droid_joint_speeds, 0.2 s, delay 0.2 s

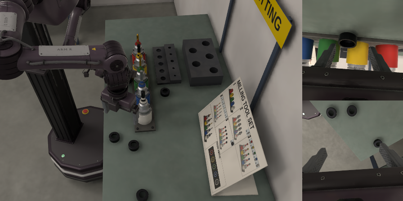R joints 96 66 -108 100 -78 1 45, 449 -346 317, 0 -1 -100, 98 -20 0, 110. L joints -9 12 -85 70 84 -28 39, 260 95 51, 79 23 -56, -29 96 -2, 68. Torso joints 926. Base. Camera 718 -925 1174, -16 61 -78, 97 25 -1

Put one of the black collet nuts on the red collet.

[0.02, -0.01, 0.02, 0.12, -0.04, -0.03, 0.12, 0.00, -0.02, 0.07, -0.01, 0.06, 0.00, 0.02, 0.05, 0.38, 0.000, 0.005, -0.012, 0.00]
